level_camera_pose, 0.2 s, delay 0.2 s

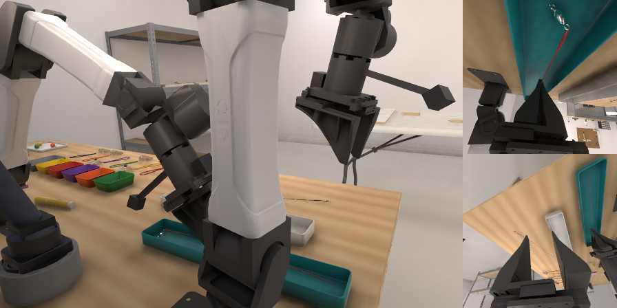R 187 127 448, -16 97 16, -72 -1 -70, 44. L -56 254 425, 49 83 -29, 53 -2 85, 0. Camera 280, -1 25 97, 100 5 0
R547532362484597516428499430044 L486563356549583471553498585000

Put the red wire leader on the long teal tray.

L486564356549583471553498585014
